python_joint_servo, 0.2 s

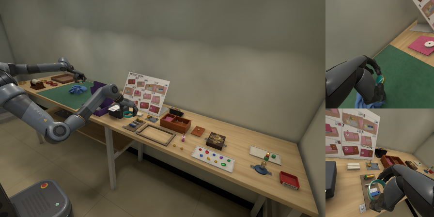R joints 18 38 -9 101 19 -79 55, 633 -367 117, 9 15 -98, 84 -54 0, 61, tips 17 7 124, 27 84 125, 6 86 125, -15 79 121. L joints 35 61 -33 93 49 -61 37, 679 345 138, 2 -4 -100, -100 -5 -1, 12, tips 17 -26 108, 26 -64 109, 6 -45 64, -13 -42 57. Torso joints 677. Base. Camera -16 -1135 670, 72 53 -45, 62 -78 7
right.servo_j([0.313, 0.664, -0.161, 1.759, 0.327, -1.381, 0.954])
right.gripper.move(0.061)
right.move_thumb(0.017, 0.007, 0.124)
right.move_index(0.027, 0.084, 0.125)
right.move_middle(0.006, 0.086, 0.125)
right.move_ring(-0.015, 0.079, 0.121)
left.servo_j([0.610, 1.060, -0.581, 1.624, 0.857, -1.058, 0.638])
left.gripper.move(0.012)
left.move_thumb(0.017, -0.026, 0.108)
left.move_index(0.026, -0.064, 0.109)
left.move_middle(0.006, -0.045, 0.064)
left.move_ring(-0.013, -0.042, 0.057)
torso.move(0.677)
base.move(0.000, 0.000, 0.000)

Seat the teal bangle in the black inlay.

right.servo_j([0.314, 0.664, -0.160, 1.759, 0.328, -1.382, 0.953])
right.gripper.move(0.046)
right.move_thumb(0.018, 0.020, 0.124)
right.move_index(0.026, 0.076, 0.124)
right.move_middle(0.006, 0.081, 0.125)
right.move_ring(-0.016, 0.079, 0.121)
left.servo_j([0.611, 1.061, -0.581, 1.624, 0.857, -1.059, 0.638])
left.gripper.move(0.000)
left.move_thumb(0.018, -0.031, 0.106)
left.move_index(0.025, -0.058, 0.106)
